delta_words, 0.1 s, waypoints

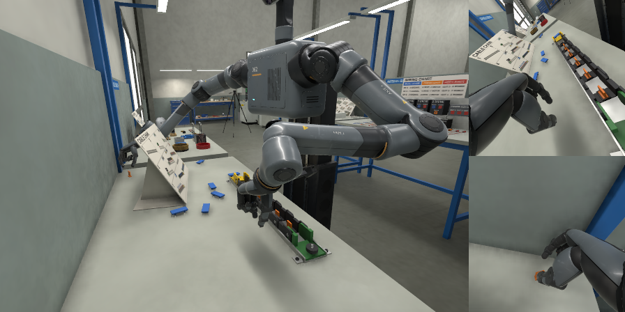R -558 347 1126, 4 90 -43, -99 -2 -12, 15, tips 17 25 124, 25 68 125, 6 44 75, -13 41 67. L 49 323 542, -3 100 3, 49 4 -87, 12, tips 17 -26 123, 25 -66 125, 6 -44 75, -13 -40 67. Base. Camera 410, -1 27 96, 100 3 0

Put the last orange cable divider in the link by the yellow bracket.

R right 1 down 10 near 1 tipaway 0 close 1t500500500i501500500m500500500r500500500 L left 1 up 1 tipaway 0 open 1t500500500i500500500m500500500r500501499 B500500500
